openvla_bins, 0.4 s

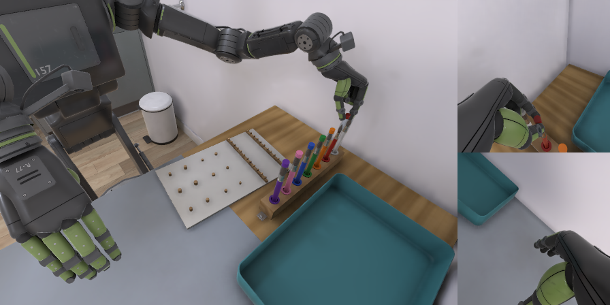R -202 110 337, -2 69 73, 70 53 -48, 96, tips 15 -12 123, 21 106 124, 4 106 125, -13 107 122, -28 104 102. L 308 -98 594, 5 93 37, -98 11 -14, 0, tips 15 -36 124, 16 -56 126, 7 -45 63, -10 -43 56, -22 -41 51. Base. Camera 570, 2 -69 -73

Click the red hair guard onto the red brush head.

128 128 128 128 128 128 255 128 128 128 128 128 128 128 128 128 128 128 128 128 128 128 127 142 142 128 128 128 0 128 128 128 128 128 128 128 128 128 128 128 128 128 128 128 128 128 128
